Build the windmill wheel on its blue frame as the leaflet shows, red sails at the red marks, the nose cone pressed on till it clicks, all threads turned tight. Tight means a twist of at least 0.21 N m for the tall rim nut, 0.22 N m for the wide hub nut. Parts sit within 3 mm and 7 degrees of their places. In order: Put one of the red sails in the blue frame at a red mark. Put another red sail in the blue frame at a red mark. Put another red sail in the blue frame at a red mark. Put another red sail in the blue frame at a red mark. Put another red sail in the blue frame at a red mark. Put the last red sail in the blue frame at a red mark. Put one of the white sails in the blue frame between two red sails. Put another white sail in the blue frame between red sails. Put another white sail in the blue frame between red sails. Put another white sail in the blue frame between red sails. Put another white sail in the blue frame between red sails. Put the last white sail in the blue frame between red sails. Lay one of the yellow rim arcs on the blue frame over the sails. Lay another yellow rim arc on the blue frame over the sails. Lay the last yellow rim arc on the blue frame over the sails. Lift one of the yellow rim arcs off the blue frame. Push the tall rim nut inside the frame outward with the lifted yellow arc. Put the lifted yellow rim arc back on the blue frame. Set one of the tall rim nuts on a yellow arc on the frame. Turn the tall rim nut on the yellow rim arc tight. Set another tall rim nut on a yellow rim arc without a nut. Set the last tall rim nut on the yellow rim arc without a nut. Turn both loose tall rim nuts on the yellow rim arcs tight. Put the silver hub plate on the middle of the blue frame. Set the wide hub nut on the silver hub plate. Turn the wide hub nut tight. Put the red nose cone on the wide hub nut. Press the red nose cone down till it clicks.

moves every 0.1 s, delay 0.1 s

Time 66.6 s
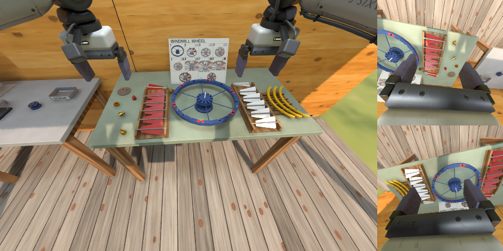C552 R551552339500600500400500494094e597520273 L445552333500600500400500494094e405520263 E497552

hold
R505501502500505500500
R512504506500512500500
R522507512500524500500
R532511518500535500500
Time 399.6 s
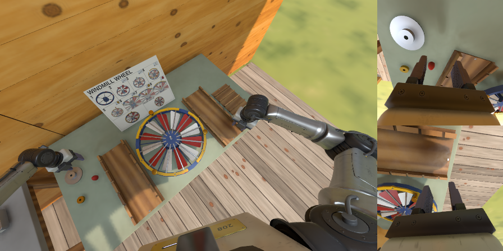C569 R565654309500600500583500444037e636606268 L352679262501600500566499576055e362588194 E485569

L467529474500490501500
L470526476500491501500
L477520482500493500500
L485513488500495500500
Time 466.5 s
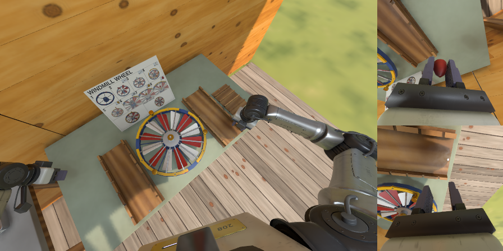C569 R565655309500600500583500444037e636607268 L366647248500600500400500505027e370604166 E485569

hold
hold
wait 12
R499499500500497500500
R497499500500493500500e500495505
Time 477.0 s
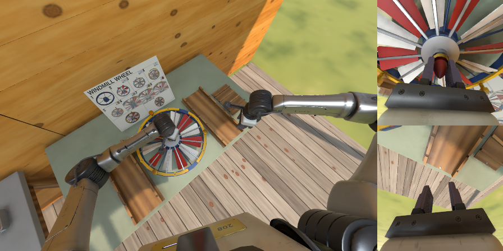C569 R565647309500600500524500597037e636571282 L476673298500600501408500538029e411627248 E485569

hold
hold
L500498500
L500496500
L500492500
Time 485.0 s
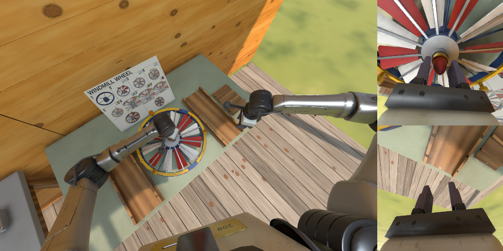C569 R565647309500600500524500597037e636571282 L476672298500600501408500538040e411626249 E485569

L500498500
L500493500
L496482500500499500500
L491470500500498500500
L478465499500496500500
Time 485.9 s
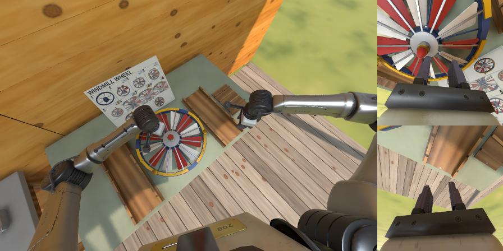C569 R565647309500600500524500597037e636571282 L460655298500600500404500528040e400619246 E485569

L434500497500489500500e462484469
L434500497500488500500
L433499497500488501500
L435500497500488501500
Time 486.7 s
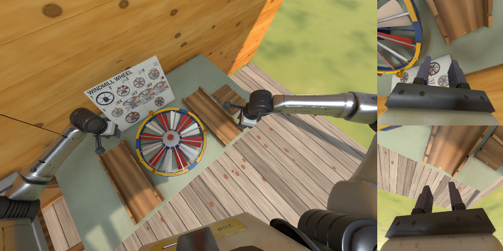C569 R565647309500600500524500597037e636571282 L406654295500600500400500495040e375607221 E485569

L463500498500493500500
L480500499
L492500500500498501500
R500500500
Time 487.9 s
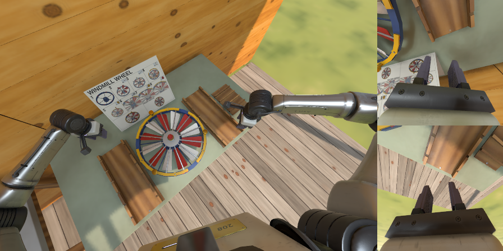C569 R565647309500600500524500597037e636571282 L393654294500600500401500486040e371604215 E485569

done
